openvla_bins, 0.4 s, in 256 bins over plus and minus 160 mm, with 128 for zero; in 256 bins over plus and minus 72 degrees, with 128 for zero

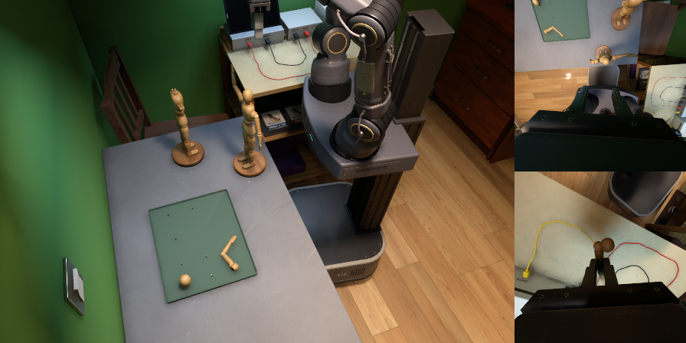R 357 -614 1715, 0 64 77, -66 58 -48, 12. L -1 -362 1003, 1 64 77, -17 -76 63, 44. Base. Camera 1088, -1 -64 -77

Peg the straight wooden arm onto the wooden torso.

128 128 128 128 128 128 0 128 128 128 128 128 128 102 120 108 114
